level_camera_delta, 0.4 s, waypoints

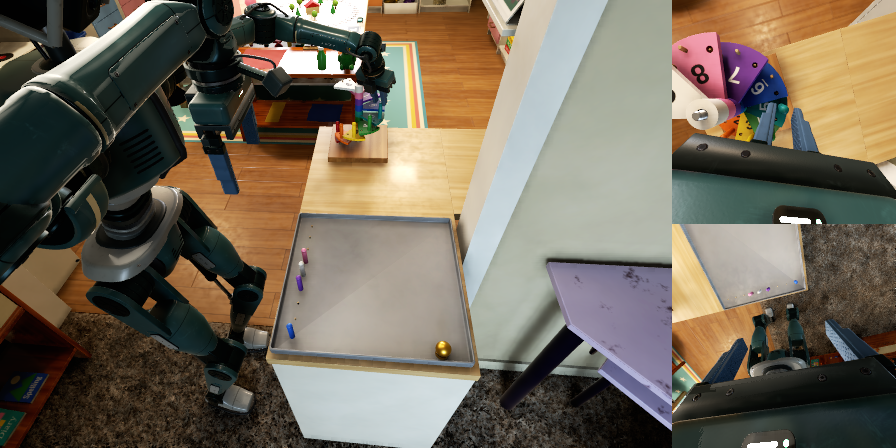R -157 332 443, 0 100 0, -10 0 -100, 110. L 117 600 1092, 21 93 31, 81 1 -58, 23. Base. Camera 801, -3 74 68, 100 4 0

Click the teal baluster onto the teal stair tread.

R500500500 L499496499500500500500 B500500500
